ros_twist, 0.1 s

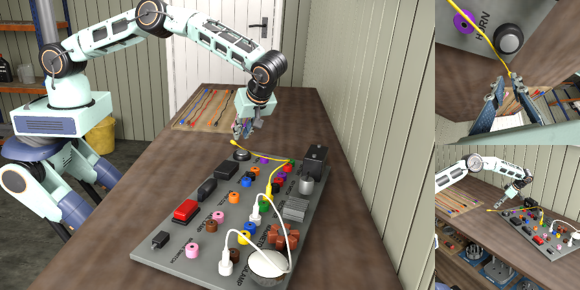R 600 -74 63, -22 54 -81, -93 -38 0, 19. Base. Camera 614 -1035 446, -8 91 -40, 100 9 0

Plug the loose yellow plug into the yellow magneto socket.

twist: {linear: {x: -0.006, y: 0.016, z: -0.005}, angular: {x: 0.00, y: 0.00, z: 0.00}}
gripper: {position: 0.019}
cmd_vel: {linear: {x: 0.000, y: 0.000}, angular: {z: 0.00}}
